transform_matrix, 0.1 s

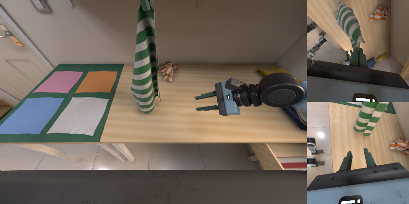R 446 -187 973, 32 65 -69, 90 1 43, 36. L 551 16 1257, 18 -31 -93, 70 -62 34, 3. Base. Head 0 52. Camera 190 0 1304, 62 0 -78, 0 -100 0
right matrix: -0.283 0.904 0.319 0.446 0.762 0.010 0.647 -0.187 0.583 0.426 -0.692 0.973; gripper: 0.036
left matrix: 0.685 0.705 0.185 0.551 0.721 -0.621 -0.306 0.016 -0.101 0.343 -0.934 1.257; gripper: 0.003
base: 0.000 0.000 0.000
head: 0.000 0.899

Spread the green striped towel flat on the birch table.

right matrix: -0.283 0.904 0.319 0.446 0.762 0.010 0.648 -0.187 0.583 0.426 -0.692 0.972
left matrix: 0.685 0.704 0.185 0.551 0.721 -0.622 -0.306 0.016 -0.100 0.343 -0.934 1.257; gripper: 0.000
